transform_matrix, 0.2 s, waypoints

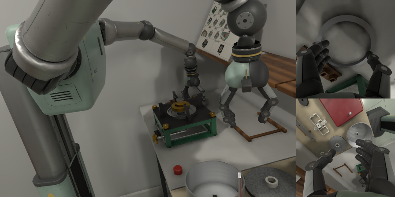R 524 -219 1144, 0 0 -100, -96 27 1, 51, tips 0 -35 145, 23 33 146, 0 34 147, -23 33 147. L 499 613 841, 0 0 -100, 83 -55 0, 96, tips 0 62 145, 23 -48 147, 0 -51 147, -23 -48 147. Base. Camera 340 -740 1448, -8 92 -38, 99 2 -17
right matrix: -0.265 -0.964 -0.005 0.524 -0.964 0.265 0.002 -0.219 0.000 0.005 -1.000 1.144; gripper: 0.051; thumb: 0.000 -0.035 0.145; index: 0.023 0.033 0.146; middle: 0.000 0.034 0.147; ring: -0.023 0.033 0.147
left matrix: 0.552 0.834 -0.002 0.499 0.834 -0.552 0.000 0.613 -0.001 -0.002 -1.000 0.841; gripper: 0.096; thumb: 0.000 0.062 0.145; index: 0.023 -0.048 0.147; middle: 0.000 -0.051 0.147; ring: -0.023 -0.048 0.147
base: 0.000 0.000 0.000

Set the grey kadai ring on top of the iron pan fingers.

right matrix: -0.265 -0.964 -0.004 0.524 -0.964 0.265 0.002 -0.219 -0.001 0.005 -1.000 1.144; gripper: 0.052; index: 0.023 0.033 0.147; ring: -0.023 0.034 0.146
left matrix: 0.552 0.834 -0.003 0.500 0.834 -0.552 0.001 0.613 -0.001 -0.003 -1.000 0.841; gripper: 0.098; thumb: 0.000 0.066 0.145; middle: 0.000 -0.051 0.146; ring: -0.023 -0.048 0.146
